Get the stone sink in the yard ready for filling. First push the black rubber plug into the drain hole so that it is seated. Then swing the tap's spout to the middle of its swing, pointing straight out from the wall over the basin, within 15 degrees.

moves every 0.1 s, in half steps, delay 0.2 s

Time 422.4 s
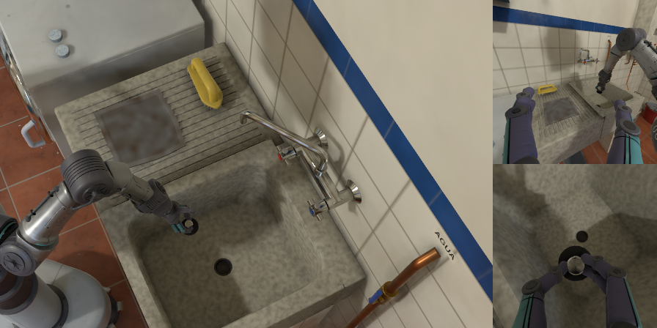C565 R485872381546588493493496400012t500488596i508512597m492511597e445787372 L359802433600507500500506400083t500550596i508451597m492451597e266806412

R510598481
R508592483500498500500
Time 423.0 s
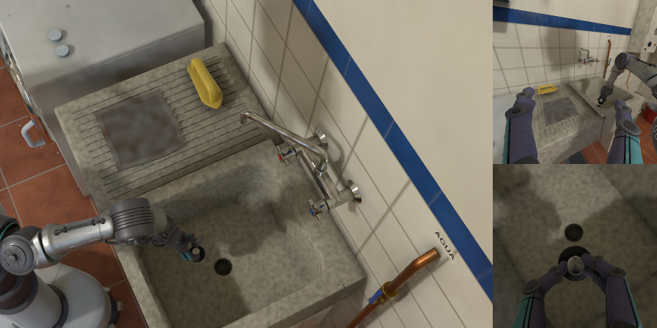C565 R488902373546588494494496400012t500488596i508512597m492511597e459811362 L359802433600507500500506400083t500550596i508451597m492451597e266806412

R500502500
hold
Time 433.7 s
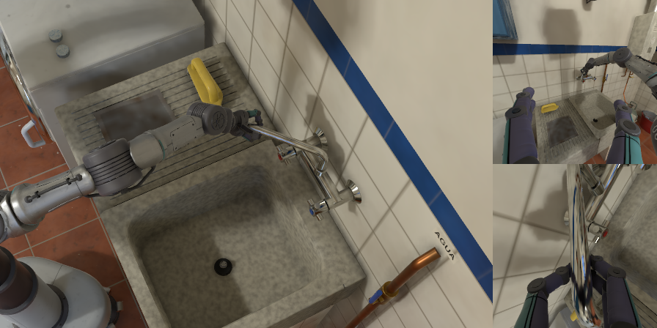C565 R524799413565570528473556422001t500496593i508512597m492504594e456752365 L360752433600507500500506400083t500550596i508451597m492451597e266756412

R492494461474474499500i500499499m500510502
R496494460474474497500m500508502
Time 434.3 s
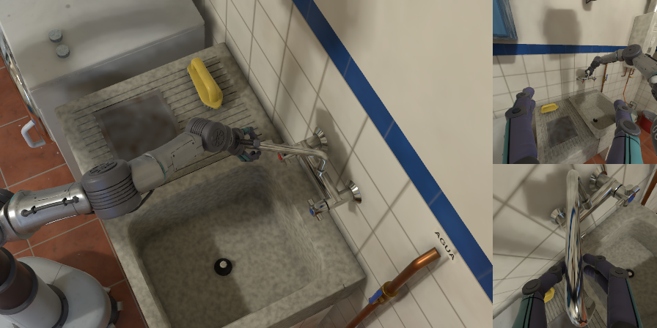C565 R521798401559577523498531405016t500486597i508513596m492515597e457750354 L359752433600507500500506400083t500550596i508451597m492451597e266756412

R504500461476472501500t500502499i500501500
R506500463476474501500
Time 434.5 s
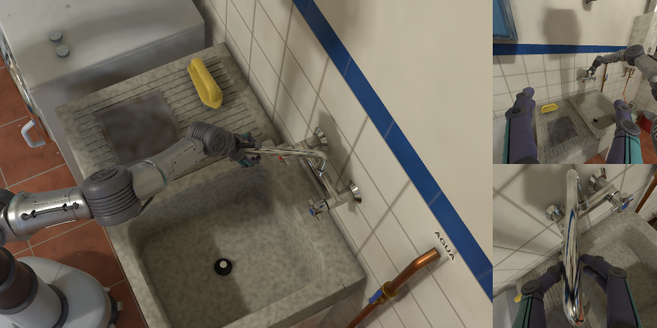C565 R522799397557579522507522403016t500486597i508512597m492513597e457751351 L359752433600507500500506400083t500550596i508451597m492451597e266756412

R508500463478474500500
R510500463478472500500t500503499
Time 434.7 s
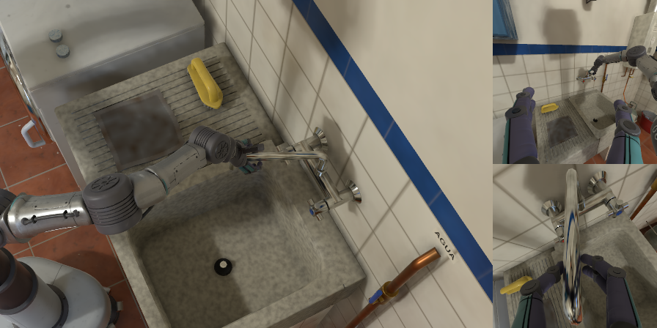C565 R522799393554581521517513402015t500486596i508512597m492513597e458752348 L359752433600507500500506400083t500550596i508451597m492451597e266756412

R512500462478472500500
R514498464480472502500
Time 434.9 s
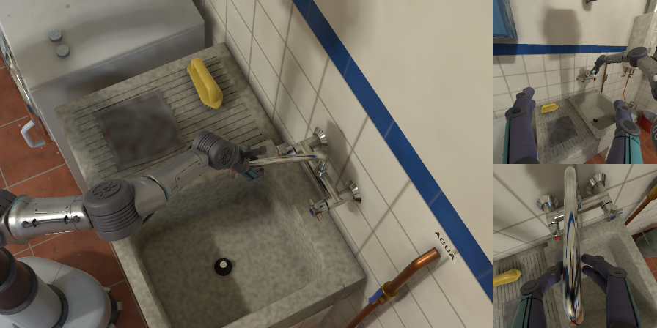C565 R523799389552583519527505404015t500486596i508513597m492512597e458753346 L359752433600507500500506400083t500550596i508451597m492451597e266756412

R511498471484478502500
R508500477488484501500
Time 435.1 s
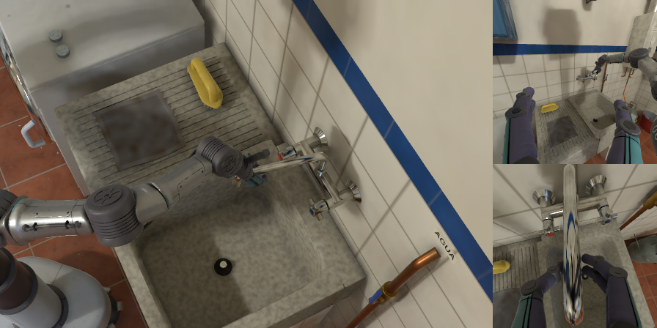C565 R524799385550585518537498407015t500486596i508513597m492512597e459755345 L359752433600507500500506400083t500550596i508451597m492451597e266756412

R505500487
R502498496498496500500
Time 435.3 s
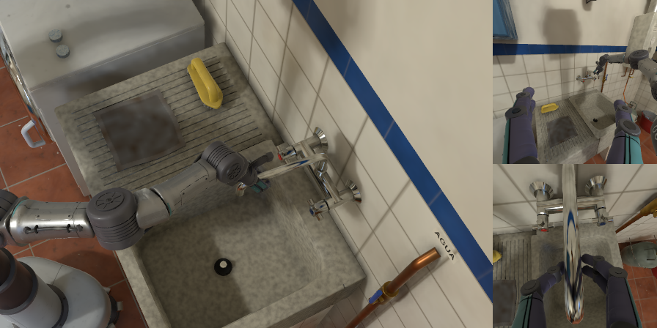C565 R525799382548586517544493410015t500487596i508513597m492512597e459756344 L359752433600507500500506400083t500550596i508451597m492451597e266756412

hold
hold
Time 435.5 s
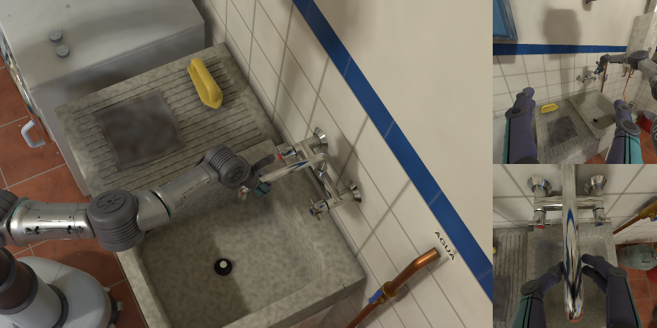C565 R526799381547587517546492412014t500487596i508513597m492512597e459756344 L359752433600507500500506400083t500550596i508451597m492451597e266756412

Rt500503499
hold
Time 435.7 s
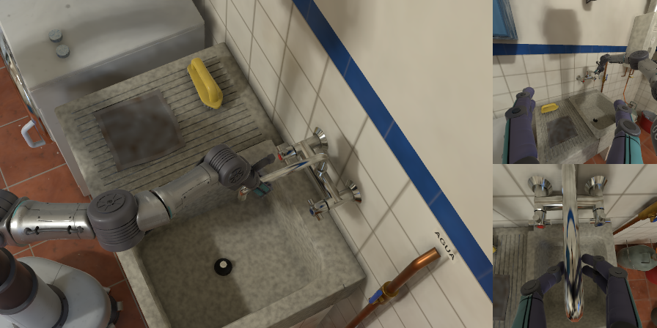C565 R526799381547587517547492412014t500487596i508513597m492512597e459756344 L359752433600507500500506400083t500550596i508451597m492451597e266756412

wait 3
R500496498t500498500i500503500m500504500
R498494498t500493500i500507500m500507500
R498492498t500488500i500510500m500510500
R496490498t500486499i500511500m500512500
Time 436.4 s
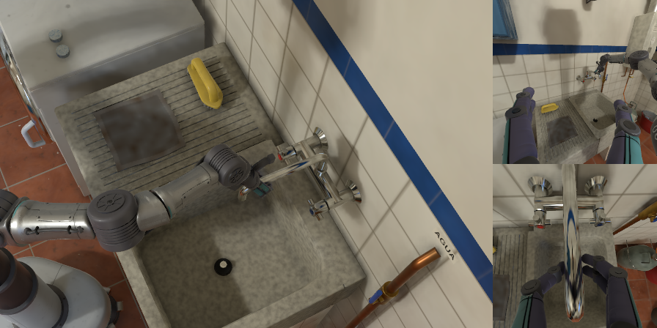C565 R526798381547587517547492412017t500486596i508514597m492514597e459756344 L359752433600507500500506400083t500550596i508451597m492451597e266756412

R488480497t500487500i500512500m500512500e493476495
R481466496t500489500i500512500m500512500e480444502
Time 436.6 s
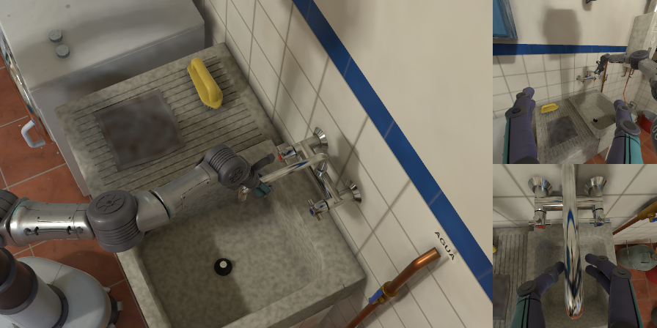C565 R525797381547587517547492412029t500479596i508520597m492520597e459755344 L359752433600507500500506400083t500550596i508451597m492451597e266756412

R477452492t500489500i500512500m500512499e469424513
R473442489t500489500i500512500m500512500e462420520
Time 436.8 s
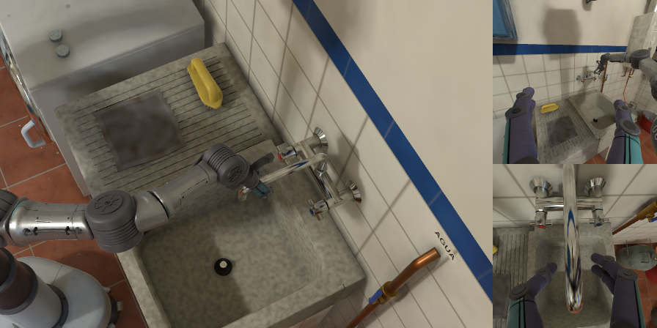C565 R524795381547587517547492412044t500471596i508527597m492527597e457750344 L360752433600507500500506400083t500550596i508451597m492451597e266756412

R470430487t500489500i500512500m500512500e454424523
R468422487t500489500i500512500m500512500e450430525
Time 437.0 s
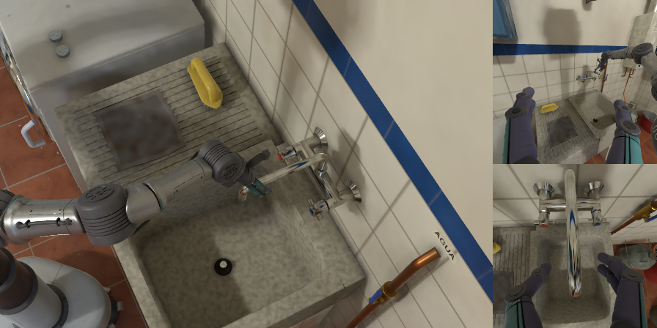C565 R521789380547587517547491412057t500465596i508534597m492534597e452741346 L359752433600507500500506400083t500550596i508451597m492451597e266756412

R471430491t500490500i500510500m500510500e454444523
R475444495t500494500e465462516
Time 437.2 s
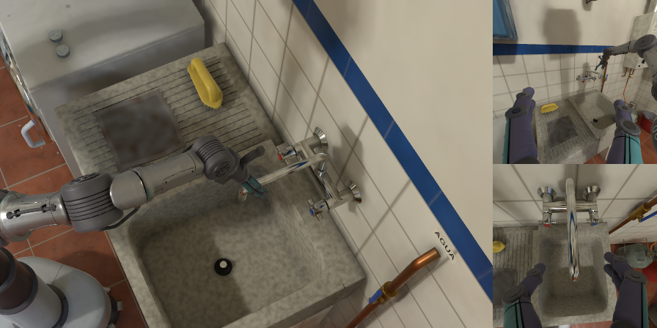C565 R518782378547586517547491412072t500458596i508541597m492541597e447733348 L359752433600507500500506400083t500550596i508451597m492451597e266756412

R485468496e481482508
Re494494503
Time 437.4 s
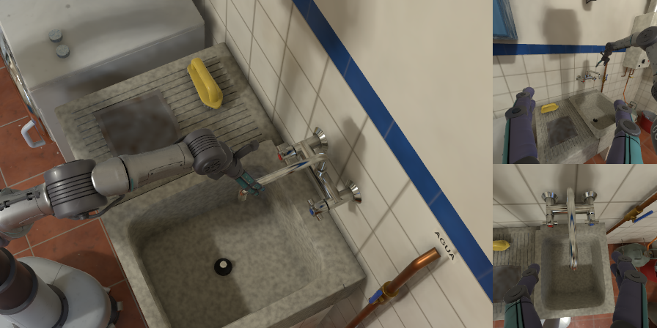C565 R515774378547586517547491412083t500451596i508548597m492548597e443729350 L359752433600507500500506400083t500550596i508451597m492451597e266756412

hold
hold
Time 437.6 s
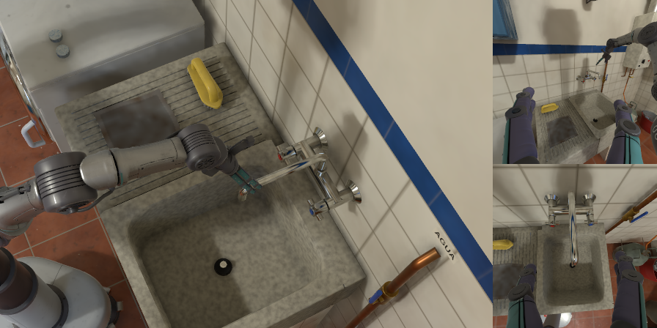C565 R514772377547586517547492412083t500450596i508549597m492550597e442728351 L359752433600507500500506400083t500550596i508451597m492451597e266756412

hold
hold
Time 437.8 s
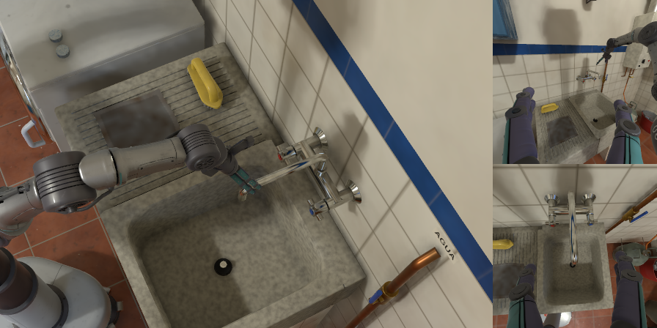C565 R514772377547587517547492412083t500450596i508549597m492549597e442728351 L359752433600507500500506400083t500550596i508451597m492451597e266756412

hold
R500500500
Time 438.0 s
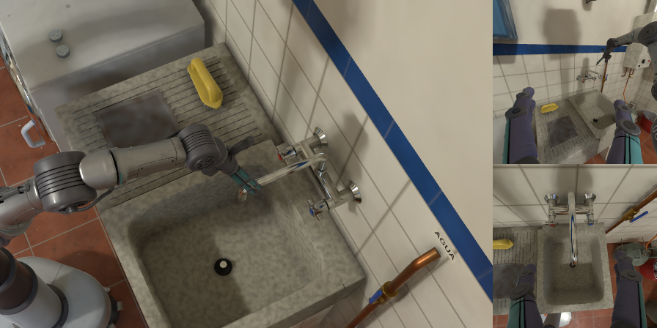C565 R514772377547587517547492412083t500450596i508549597m492549597e442728351 L359752433600507500500506400083t500550596i508451597m492451597e266756412

hold
hold
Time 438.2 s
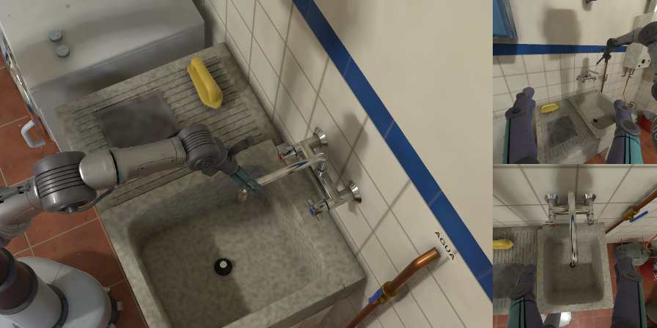C565 R514772377547587517547492412083t500450596i508549597m492549597e442728351 L359752433600507500500506400083t500550596i508451597m492451597e266756412

hold
hold
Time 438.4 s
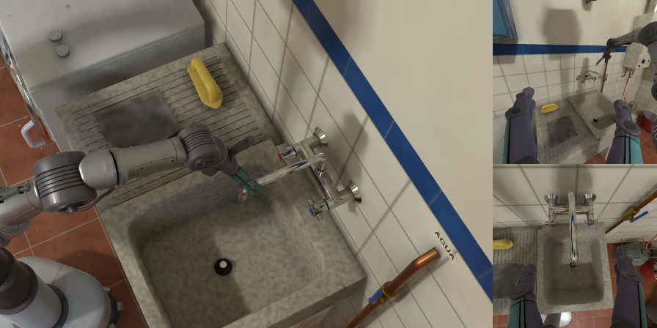C565 R514772377547587517547492412083t500450596i508549597m492549597e442728351 L359752433600507500500506400083t500550596i508451597m492451597e266756412

done
